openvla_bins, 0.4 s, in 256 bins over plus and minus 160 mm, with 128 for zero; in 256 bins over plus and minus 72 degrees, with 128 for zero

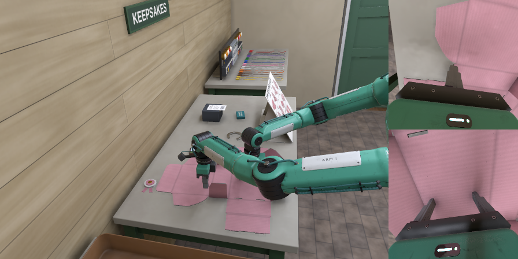R 260 217 1370, 8 88 47, -98 -1 19, 94. L 48 231 1265, 6 89 46, 21 -46 86, 0. Base. Camera 861, -8 -88 -46

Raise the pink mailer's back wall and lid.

128 128 128 128 128 128 221 164 110 112 131 123 137 1 128 128 128
